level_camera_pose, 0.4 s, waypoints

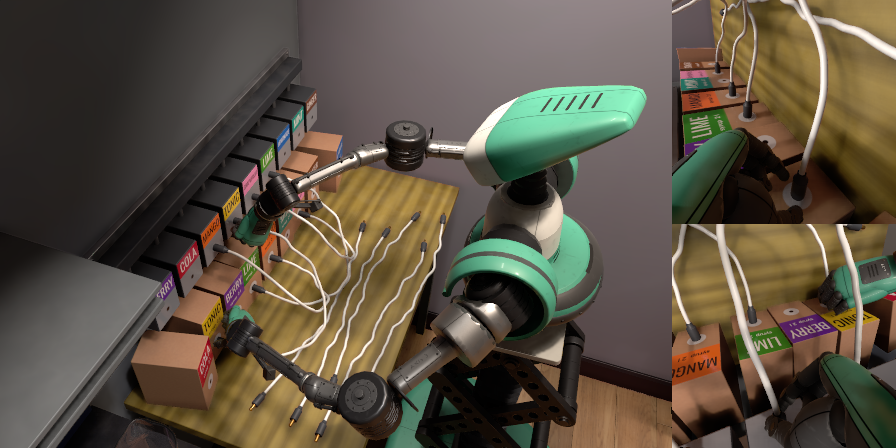R -216 996 1077, -51 43 75, -19 79 -58, 0, tips 20 37 123, 18 56 124, 7 44 64, -10 41 57, -22 41 52. L -267 1191 885, -70 69 20, -45 -20 -87, 16, tips 14 -25 124, 15 -69 125, 6 -43 74, -10 -40 66, -21 -39 60. Base. Camera 1264, 0 68 73, 100 0 0
R446749519449543575481579442000t500500500i500500500m500500500r500500500l500500500 L433798471430569520455480413016t500500500i500500500m500500500r500500500l500500500 B500500500

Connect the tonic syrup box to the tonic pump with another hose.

R445749520451538579481583448000t496505497i500496497m500499504r500499504l500499503 L432799472430569520455480413016r500500499l501500499 B501500500
